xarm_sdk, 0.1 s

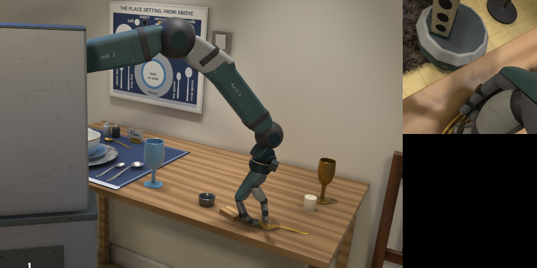R 19 -572 19, -28 -40 -87, 36 80 -48, 11, tips 15 33 125, 21 59 126, 4 59 125. Base. Camera -966 -99 583, 92 -27 -29, -27 -96 6
arm.set_servo_cartesian([19.4, -572.1, 19.3, -151.3, -4.7, 153.2])
arm.set_gripper_position(96)
arm.move_thumb(15.0, 33.4, 124.6)
arm.move_index(20.7, 59.5, 125.5)
arm.move_middle(4.2, 59.1, 125.1)
base.move(0.0, 0.0, 0.0)

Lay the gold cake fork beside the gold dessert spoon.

arm.set_servo_cartesian([19.5, -572.6, 17.2, -151.3, -4.5, 153.2])
arm.set_gripper_position(18)
arm.move_thumb(15.0, 38.4, 124.6)
arm.move_index(20.7, 53.9, 125.5)
arm.move_middle(4.3, 54.6, 125.0)
